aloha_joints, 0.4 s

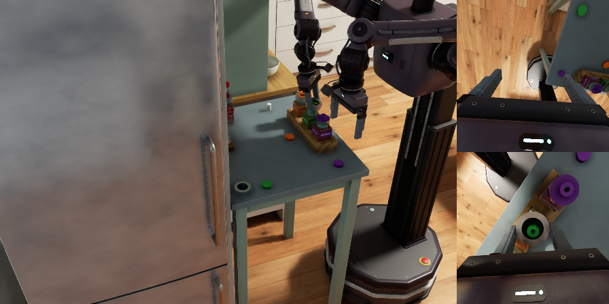R joints 120 57 -126 131 -64 17 -145, 334 -177 1015, -14 19 -97, 81 59 0, 57. L joints 145 33 -134 100 -75 41 145, 488 216 1195, 0 0 -100, 0 -100 0, 110. Torso joints 800. Base. Camera 1314 1222 2058, -32 -73 -60, -91 42 -3
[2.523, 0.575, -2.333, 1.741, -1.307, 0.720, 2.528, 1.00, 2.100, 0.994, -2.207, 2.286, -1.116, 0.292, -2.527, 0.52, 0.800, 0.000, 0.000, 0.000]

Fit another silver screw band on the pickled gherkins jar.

[2.519, 0.575, -2.334, 1.742, -1.304, 0.716, 2.531, 1.00, 2.030, 1.056, -2.177, 2.218, -1.124, 0.346, -2.636, 0.43, 0.801, 0.000, 0.000, 0.000]
